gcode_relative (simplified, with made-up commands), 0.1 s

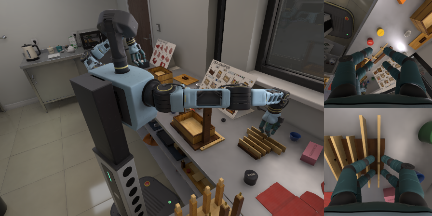R 515 -545 69, 0 0 -100, 94 -34 0, 13, tips 19 -15 131, 19 14 131, -19 14 131, -19 -14 131. L 412 297 344, 23 -18 -96, 93 32 16, 22, tips 19 19 131, 19 -19 131, -19 -19 131, -19 19 131. Base. Camera -381 -669 753, 59 60 -54, 67 -74 -9

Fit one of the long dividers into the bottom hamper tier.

T1 G91 G1 X0.1 Y-1.0 Z-4.4 A0.0 B0.0 C0.0 S13.1
T2 G91 G1 X0.0 Y0.0 Z0.0 A0.0 B0.0 C0.0 S22.0
